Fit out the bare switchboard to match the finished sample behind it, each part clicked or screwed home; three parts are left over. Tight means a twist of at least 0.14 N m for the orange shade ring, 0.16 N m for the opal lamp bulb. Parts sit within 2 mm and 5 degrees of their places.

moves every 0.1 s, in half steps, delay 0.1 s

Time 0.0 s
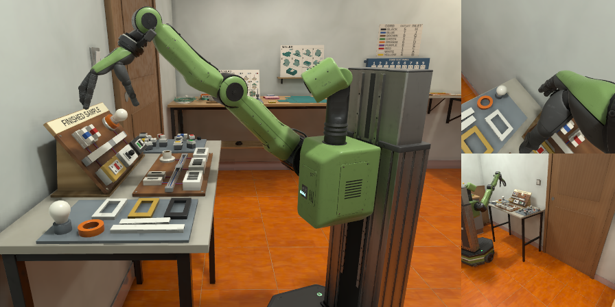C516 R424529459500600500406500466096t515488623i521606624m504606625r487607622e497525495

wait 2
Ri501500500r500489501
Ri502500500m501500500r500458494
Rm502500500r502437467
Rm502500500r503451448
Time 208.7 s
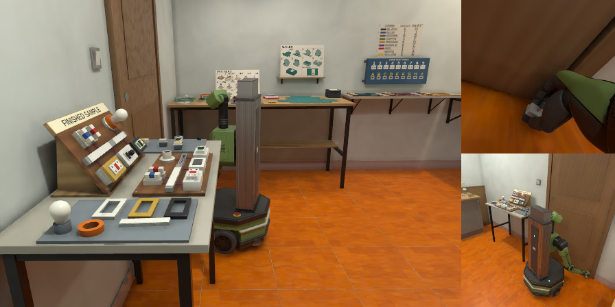C516 R375793863473596510411471536020t515529624i524564625m506564625r490540565e464710831

R503492501m499490496r500500497
R508480497t503524491i498487496m500489496r500500497
R515472494r500500497
R522468490r500500497
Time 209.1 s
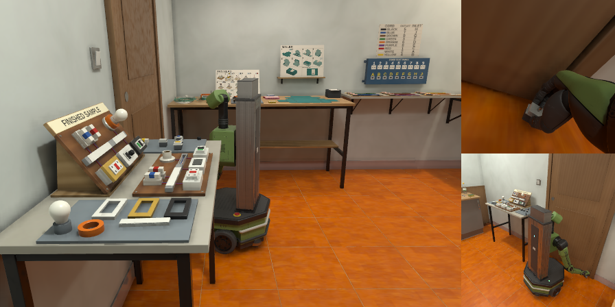C516 R376791863473596510411471536018t515531624i523563625m506564625r490540561e468711831

R528468488
R530470487500500500500m499489495r500501498
R525478490
R513490494500500500500
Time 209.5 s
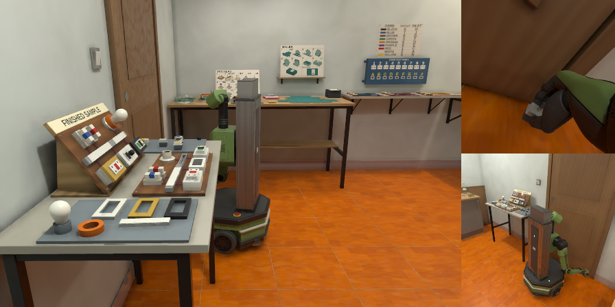C516 R381784861473596510411471536018t515531624i523563625m506564625r490541558e480714830

Rr500501498
hold
hold
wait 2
R500496500
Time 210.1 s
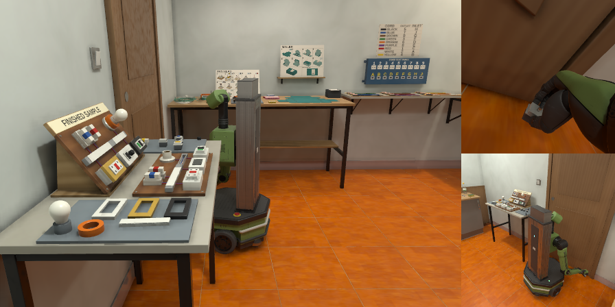C516 R383783860473596509411471536018t515531624i523563625m506563625r490542556e482714829

R500488500e500488500
R500480500e498478501
R500472500e497470499
R500466500e500464500
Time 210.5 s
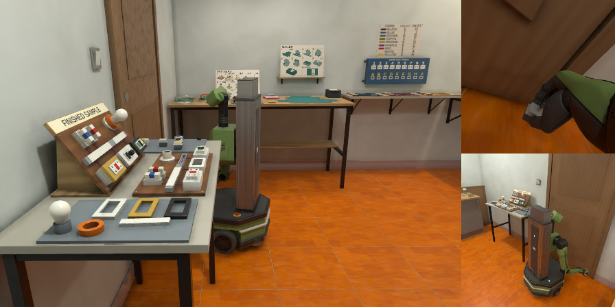C516 R383780860473596509411471536018t515531624i523563625m506563625r490542556e482711829

R500458500e500460500
R500452500e503458501
R500448500e506458501
R500452500e503460501
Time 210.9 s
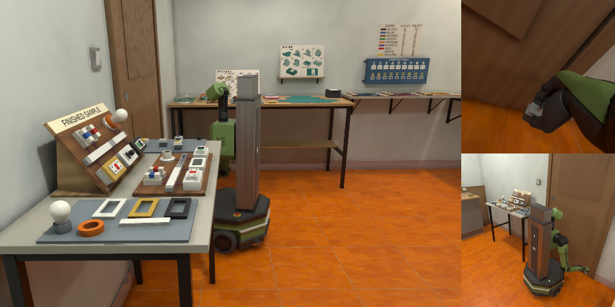C516 R383770860473596510411471536018t515531624i523563625m506563625r490542556e483703829

R500458500e500460500
R500458500t501524491r500501500e500460500
R500460500e499460498
R500462500e500460500
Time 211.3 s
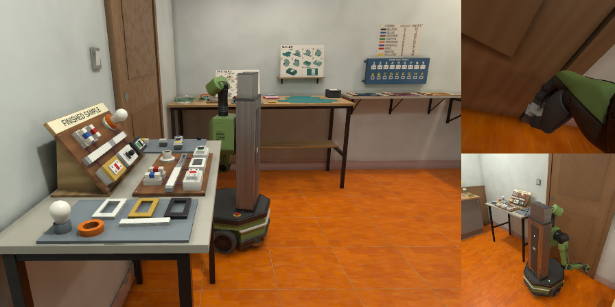C516 R383760860473596510411471536018t515531624i523563625m506563625r490543556e483694829

R500462500e497460499
R499458498e500458500
R499460498e499458498
R500458500e500458500
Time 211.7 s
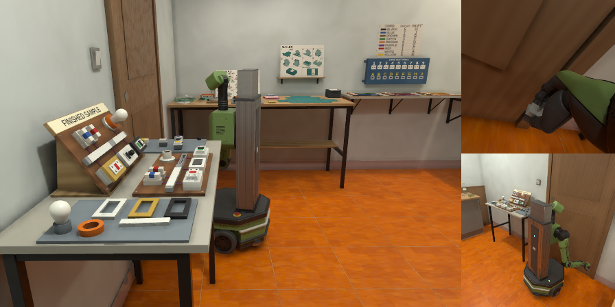C516 R383751860473596510411471536018t514531624i523563625m506563625r490543556e483685829

R500458500e500458500
R500456500e500458500
R500460500e500458500
R500458500e500458500
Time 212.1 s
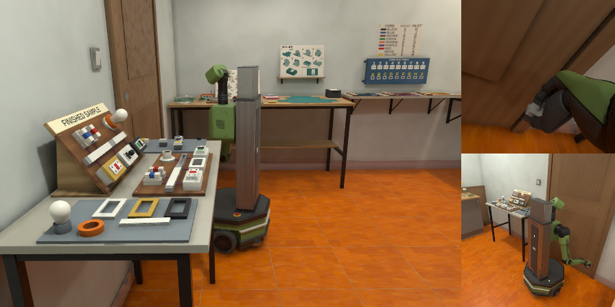C516 R383742860473596510411471536018t514531624i523563625m506563625r490543556e483676829

R500460500e500458500
R500458500e500458500
R500456500e500458500
R500456500e500458500
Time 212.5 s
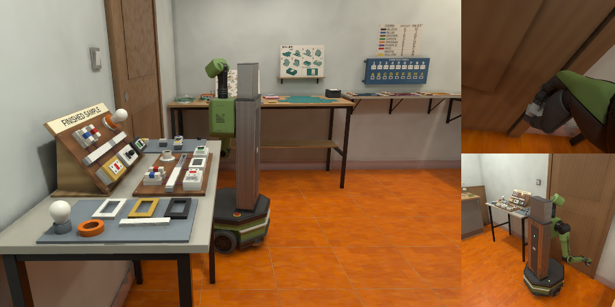C516 R383733860473596510411471536018t514531624i523563625m506563625r490543556e483667829

R500458500e500458500
R500460500e500458500
R500458500e500458500
R500460500e500458500
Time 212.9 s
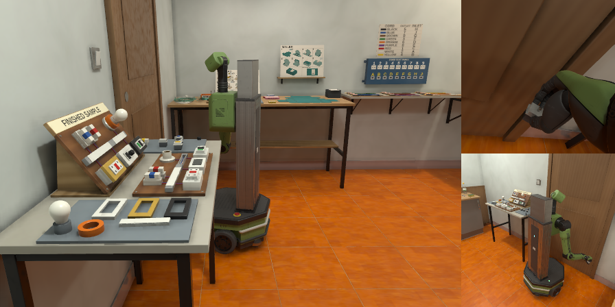C516 R383724860473596510411471536018t514531624i523563625m506563625r490543556e483658829

R500460500e500460500
R500460500e500460500
R500458500e500460500
R500460500e500460500
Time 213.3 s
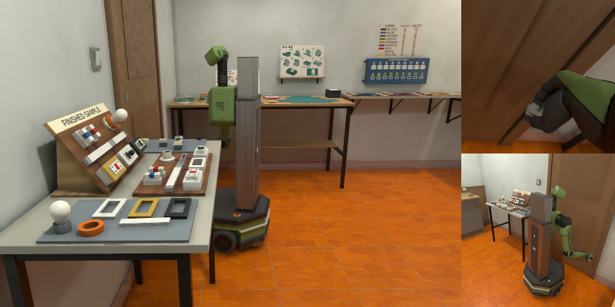C516 R383715860473596510411471536018t514531624i523563625m506563625r490543556e483649829

R500464500e497460499
R500470500e494460499
R500476500t503524491m500490496e494466499
R500486500e497480499
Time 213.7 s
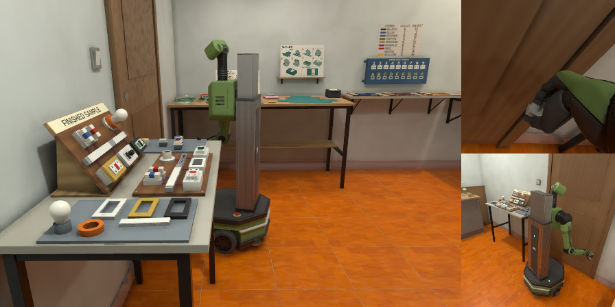C516 R383708860473596510411471536018t514531624i523563625m506563625r490543556e482640829

hold
hold
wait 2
R502498499
R500494500
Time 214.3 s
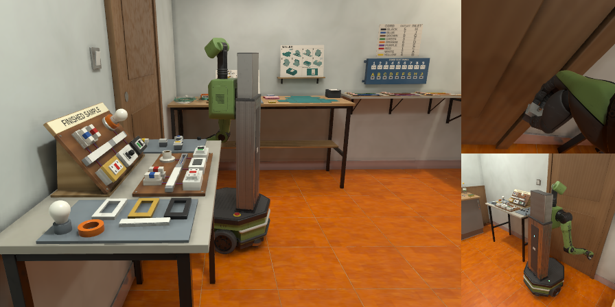C516 R383707860473596509411471536018t515531624i523563625m507564625r490543556e482637829

R500488500e500488500
R500480500e497476499
R499472498e497468499
R499464498e500464500
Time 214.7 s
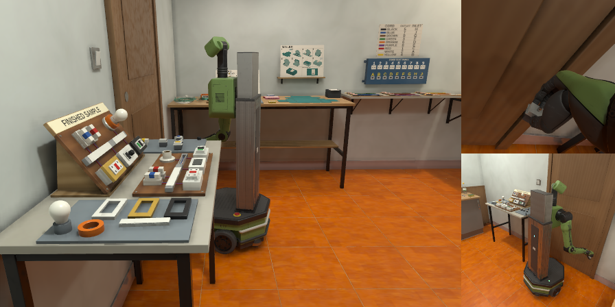C516 R383704860473596509411471536018t515531624i523563625m507564625r490543556e482635829

R500458500e503460501
R500452500e506460501
R500450500e506460501
R500452500e503460501
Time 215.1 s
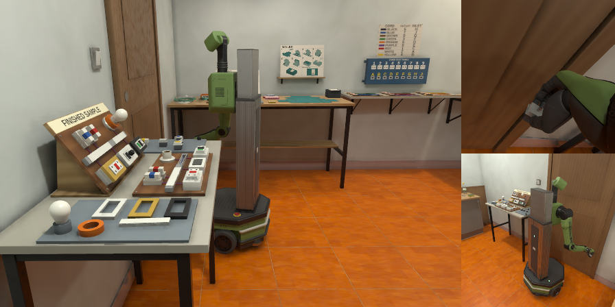C516 R383695860473596509411471536018t515531624i523563625m507564625r490543556e483627829

R500458500e500460500
R500460500e500460500
R500460500e500460500
R500460500e500460500
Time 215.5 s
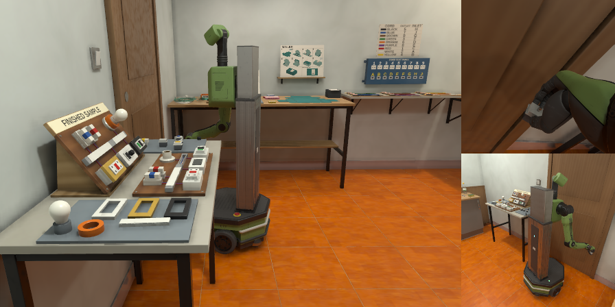C516 R383685860473596510411471536018t515531624i523563625m507564625r490543556e483618829

R500460500e500460500
R500460500e500460500
R500462500t504524491i499486495m499489496e500460500
R500458500e500460500
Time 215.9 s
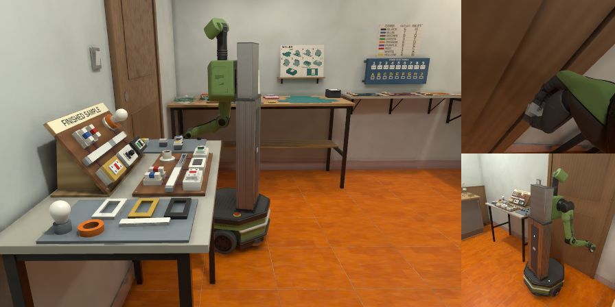C516 R383677860473596510411471536018t515531624i523563625m507564625r490543556e483609830

R500458500e500460500
R502460499e500460500
R502462499e499460498
R499458498e500460500
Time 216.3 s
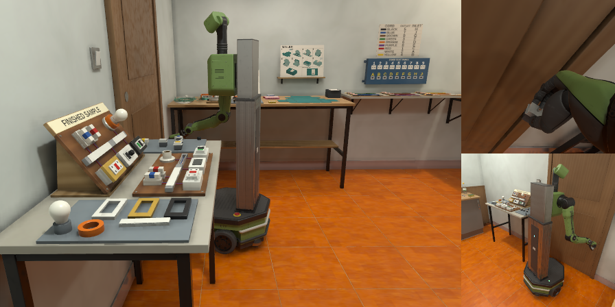C516 R383668860473596510411471536018t515530624i524563625m506563625r490543556e483600830

R499460498e498460501
R500458500e500460500
R500460500e500460500
R500462500e498460501
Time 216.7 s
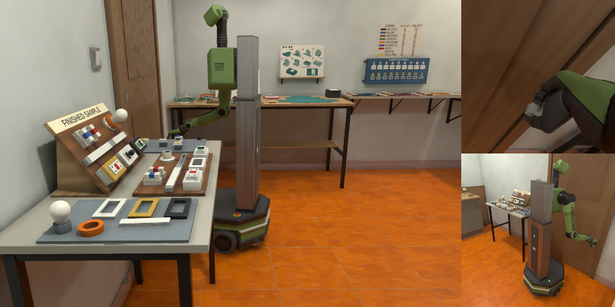C516 R383659860473596509411471536018t515530624i524563625m506563625r490543556e483592829

R500462500e497460499
R500458500e500460500
R500458500e500460500
R500460500e500460500
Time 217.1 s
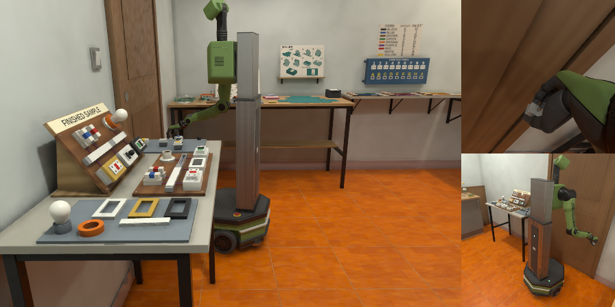C516 R383650860473596510411471536018t515530624i524563625m506563625r490543556e483583829

R500462500e497460499
R500458500e500460500
R499460498e500460500
R500460500e500460500
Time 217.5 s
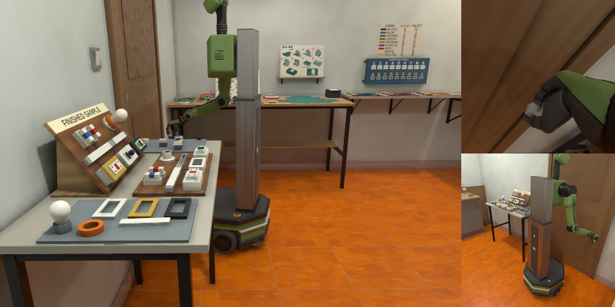C516 R383641860473596510411471536018t515530624i524563625m506563625r490543556e483574829

R500462500e500460500
R500464500e497460499
R500472500e494460499
R500480500e494470499
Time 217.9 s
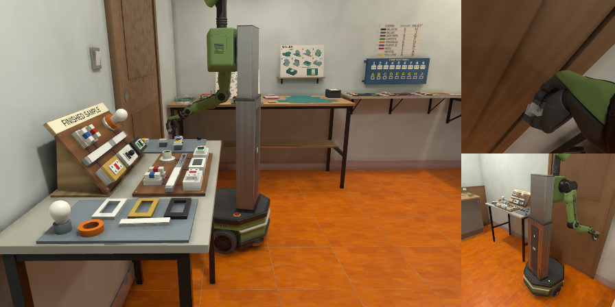C516 R383633860473596510411471536018t515530624i524563625m506563625r490543556e483565829

R500488500e497484499
hold
hold
R508468497497502499500
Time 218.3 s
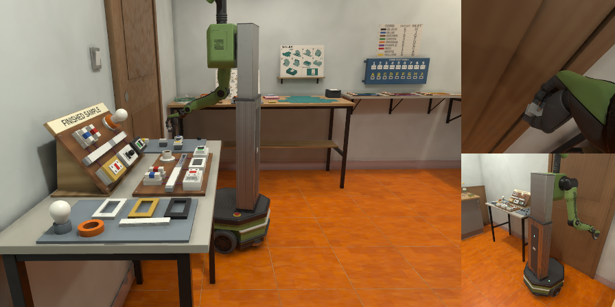C516 R383630860473596510411471536018t515530624i524563625m506563625r490543556e482561829

R517434496495506496500
R524406496494508495500
R529392497493510493500
R533386499494512492500
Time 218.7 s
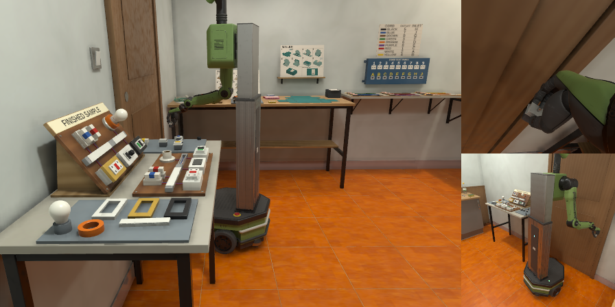C516 R386618860475597507412474540018t515530624i524563625m506563625r490543556e489561831

R534386503494514492500
R535386505496516491500
R537388508499516488500
R538392513500518490500
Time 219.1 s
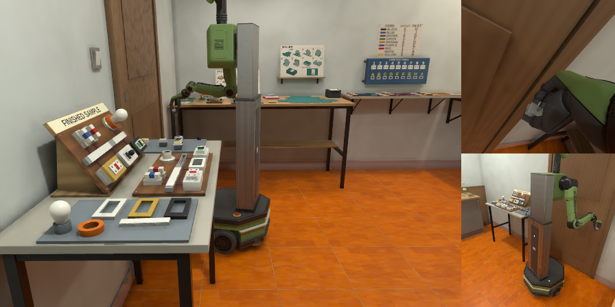C516 R394593860482598506415481550018t515530624i524563625m506563625r490543556e497559837

R536396517502520492500
R528414517503516493500
R522436514504512495500
R511466509502508496500
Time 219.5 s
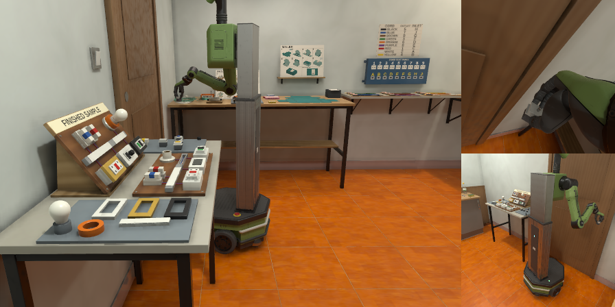C516 R402572863488599509422485560018t515530624i524563625m506563625r490543556e496555847

R502488503
hold
hold
hold
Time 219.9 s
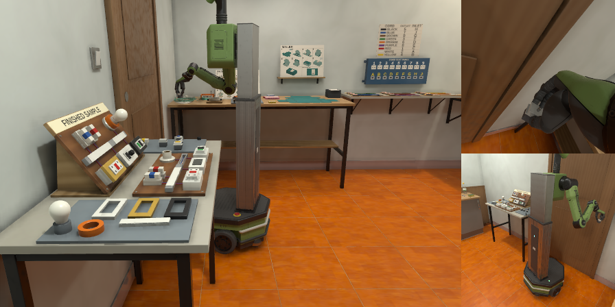C516 R404567864490599510424486563018t515530624i524563625m506563625r490543556e495554849

hold
B497500496
B490500490
B482500481
B475501472
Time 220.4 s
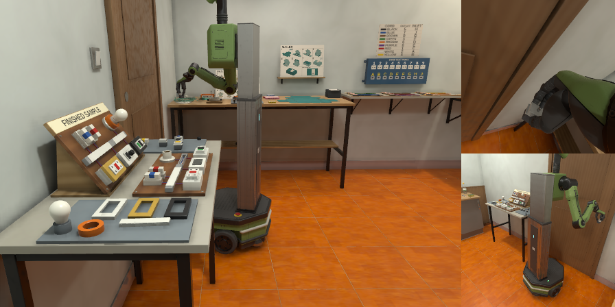C516 R407568865491599510425486564018t515530624i524563625m506563625r490543556e497554849

R507496500 B469501464
B462502459
B456502452
B451503447
